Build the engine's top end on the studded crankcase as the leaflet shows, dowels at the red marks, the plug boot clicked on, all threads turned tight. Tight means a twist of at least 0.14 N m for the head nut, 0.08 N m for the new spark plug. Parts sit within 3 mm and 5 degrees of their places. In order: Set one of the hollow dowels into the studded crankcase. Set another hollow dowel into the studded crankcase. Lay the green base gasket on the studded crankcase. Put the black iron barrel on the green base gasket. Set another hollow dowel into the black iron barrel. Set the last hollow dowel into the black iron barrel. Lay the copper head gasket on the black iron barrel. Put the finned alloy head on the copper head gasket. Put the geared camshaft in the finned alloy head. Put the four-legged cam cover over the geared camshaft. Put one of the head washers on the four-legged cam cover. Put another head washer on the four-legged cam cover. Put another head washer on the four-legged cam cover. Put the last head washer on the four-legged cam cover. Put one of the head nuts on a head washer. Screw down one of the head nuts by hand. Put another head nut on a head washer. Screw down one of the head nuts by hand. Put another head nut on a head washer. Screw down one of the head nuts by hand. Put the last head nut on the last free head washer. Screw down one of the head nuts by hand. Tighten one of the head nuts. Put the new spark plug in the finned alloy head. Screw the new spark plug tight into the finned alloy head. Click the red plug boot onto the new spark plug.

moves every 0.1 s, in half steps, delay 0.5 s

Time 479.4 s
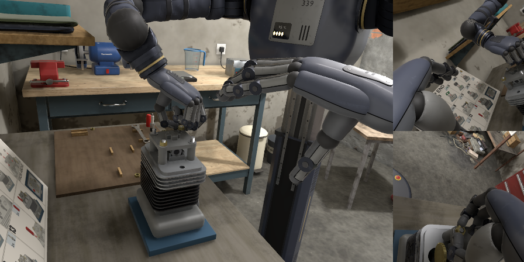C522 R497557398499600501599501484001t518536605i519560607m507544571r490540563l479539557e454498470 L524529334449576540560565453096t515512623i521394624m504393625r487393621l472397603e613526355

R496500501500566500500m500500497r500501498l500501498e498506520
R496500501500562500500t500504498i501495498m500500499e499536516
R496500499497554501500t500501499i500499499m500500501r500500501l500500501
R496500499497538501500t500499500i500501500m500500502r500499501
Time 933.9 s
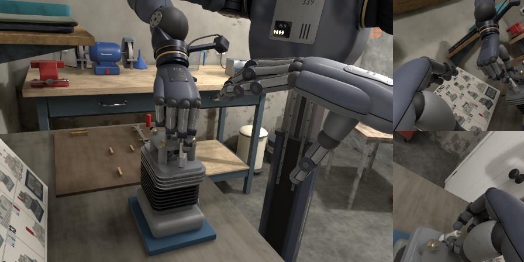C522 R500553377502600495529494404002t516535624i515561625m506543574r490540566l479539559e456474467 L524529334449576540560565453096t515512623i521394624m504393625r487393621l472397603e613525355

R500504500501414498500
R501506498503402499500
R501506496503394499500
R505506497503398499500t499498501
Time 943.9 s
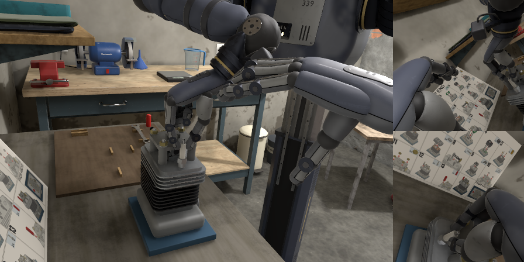C522 R499553377494600499401494488000t513536624i517557625m506545563r490542556l478542551e476489439 L524529333449576540560565453096t515512623i521394624m504393625r487393621l472397603e613526355

hold
R500500500500482500500t501499501i499502501m500499511r500498510l501497509e492484506
R500500500500464500500
R499498502500440500500t501499501
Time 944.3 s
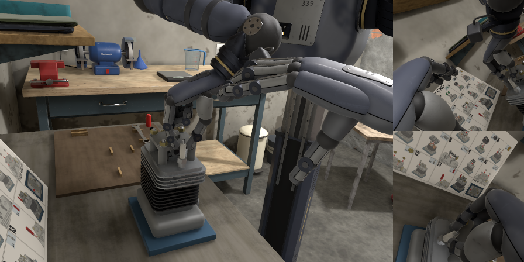C522 R499553377494600500400494493004t514533623i517559625m506545563r490542556l478542551e476489438 L524529334449576540560565453096t515512623i521394624m504393625r487393621l472397603e613526355

R499500502501416498500l500500502
R499500504501400498500e439472569
R499500504498394499500
R497498501498390499500e442478585
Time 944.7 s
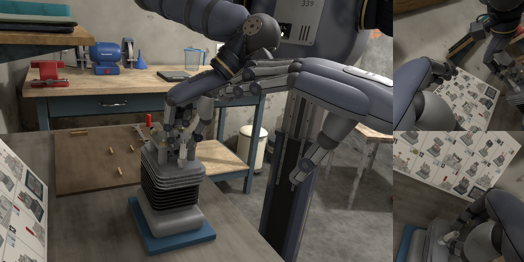C522 R499553376494600499401494484005t514533624i516561625m507544569r490540561l479540555e476488439 L524529333449576540560565453096t515512623i521394624m504393625r487393621l472397603e613526355

R499500502501392498500
R497500501501408498500e469478557
R497502501499426497500t498498500
R497502501499432497500t497497501e503448509
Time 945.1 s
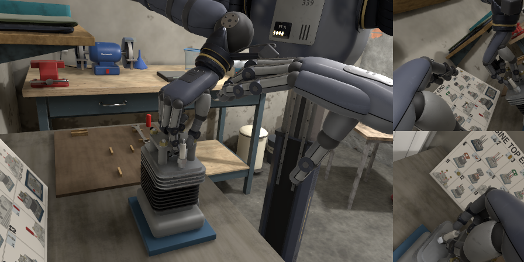C522 R499553376496600496431494428006t515532624i516562626m506544574r490540566l479539560e465483449 L524529333449576540560565453096t515512623i521394624m504393625r487393621l472397603e613525355

R496502501499440497500t497496501
R494498498498454499500t497494501
R497500497500460500500t497493501e494516505
R496502499500460500500t497493501
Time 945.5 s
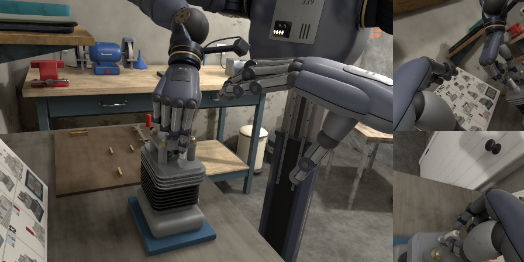C522 R499553377499600495497495400003t517534624i516562626m506544574r490540566l479539560e456478464 L524529334449576540560565453096t515512623i521394624m504393625r487393621l472397603e613525355

R496502501501460498500e479584519
R496502501501454498500t498494501e486594512
R496504501500438500500e502602494
R498504499500424500500e519604474
